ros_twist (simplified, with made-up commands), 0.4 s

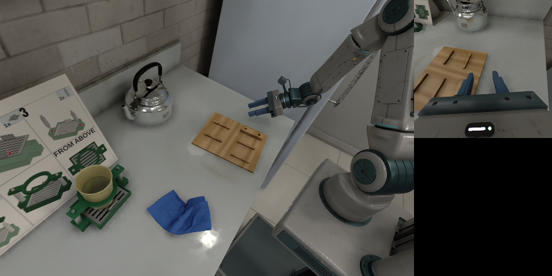R 502 -111 77, 67 47 -58, 58 -81 1, 43. Camera 228 601 646, 37 -58 -73, -73 -67 16

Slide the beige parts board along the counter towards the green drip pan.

twist: {linear: {x: -0.034, y: -0.026, z: 0.079}, angular: {x: -0.01, y: 0.00, z: 0.00}}
gripper: {position: 0.089}
